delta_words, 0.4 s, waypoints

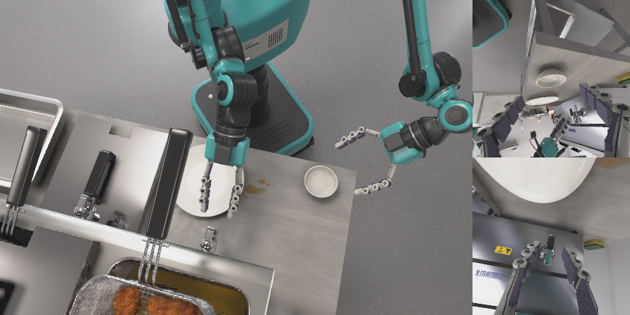R -84 767 160, -19 62 -76, 97 0 -25, 47. L 223 828 260, -72 67 -20, 27 0 -96, 108. Camera 911, -5 94 33, 100 6 0

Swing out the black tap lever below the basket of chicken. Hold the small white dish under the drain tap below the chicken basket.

R left 10 down 32 near 39 ccw 1 close 9 L left 48 down 47 near 14
